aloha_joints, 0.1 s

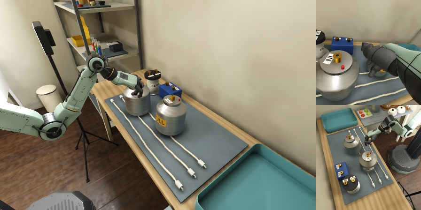R joints -10 32 104 -11 -96 40, 740 103 237, 17 27 -95, 87 -49 2, 0, tips 64 104 89, 28 100 150, 6 61 146, -16 98 145. Torso joints 611. Base. Camera 494 -622 712, 40 69 -61, 86 -51 -2
[-0.168, 0.567, 1.822, -0.193, -1.678, 0.695, 0.00, 0.064, 0.104, 0.089, 0.028, 0.100, 0.150, 0.006, 0.061, 0.146, -0.016, 0.098, 0.145, 0.611, 0.000, 0.000, 0.000]

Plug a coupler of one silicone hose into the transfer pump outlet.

[-0.149, 0.498, 1.750, -0.215, -1.508, 0.868, 0.00, 0.066, 0.107, 0.082, 0.028, 0.101, 0.150, 0.006, 0.061, 0.145, -0.016, 0.098, 0.145, 0.611, 0.000, 0.000, 0.000]
